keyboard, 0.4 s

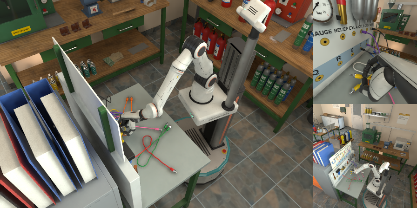R -188 1339 874, -31 88 -36, -76 0 65, 0, tips 26 57 154, 31 75 157, 9 65 89, -15 61 79, -31 60 72. Base. Camera 1409, 1 77 64, 100 -1 0

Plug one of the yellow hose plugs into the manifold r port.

> a10 f1 s6 k4 e13 j5
